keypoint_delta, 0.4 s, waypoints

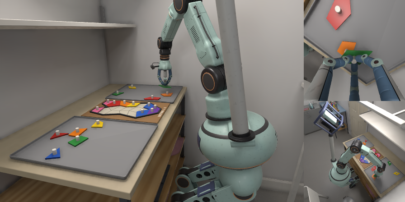R 72 325 1294, -1 100 1, 1 -1 100, 8, tips 0 -13 145, 10 6 146, -10 6 146. Base. Camera 404, -1 33 95, 100 4 0

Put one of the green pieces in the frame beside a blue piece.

R462497433510501509489501488t500514492i482490487m518490488 B500500500
